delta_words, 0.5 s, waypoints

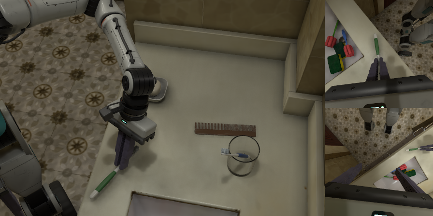R -343 728 251, 0 100 0, 83 0 55, 128. L -140 982 533, -24 92 -31, -76 2 64, 8. Camera 1017, -3 81 59, 100 3 0

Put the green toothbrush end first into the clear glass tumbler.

R right 0 L right 112 up 125 away 14 tipaway 9 cw 9 tipright 20 close 7
